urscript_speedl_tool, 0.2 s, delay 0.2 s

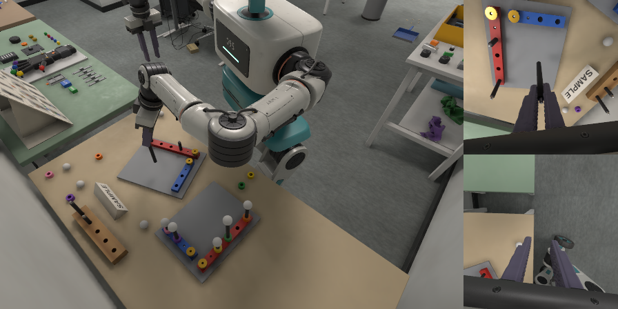R -332 577 1008, 0 100 0, 75 0 66, 35. L -272 618 565, -31 95 3, -9 0 -100, 10. Base. Camera 804, 0 77 63, 100 0 0

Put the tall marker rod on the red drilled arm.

speedl(in_tool([0.000, 0.000, 0.000, 0.00, 0.00, 0.00]), a=5) # right
rq_move(185) # right
speedl(in_tool([0.056, -0.194, 0.051, 0.00, 0.00, 0.00]), a=5) # left
rq_move(255) # left
set_base([0.000, 0.000, 0.00])
